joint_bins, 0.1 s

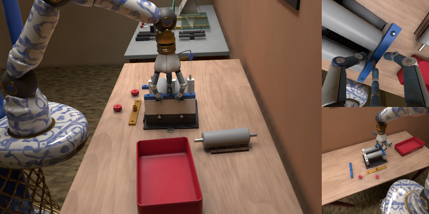R joints -7 27 25 93 -13 63 106, 493 209 123, 1 0 -100, 34 -94 0, 47, tips 0 -32 147, 27 16 146, -27 16 146. Torso joints 467. Base. Camera 934 -811 627, -38 81 -44, 92 39 -6

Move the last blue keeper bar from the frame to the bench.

128 128 128 128 128 128 128 74 128 132 128 124 126 128 132 125 128 128 128 128 128
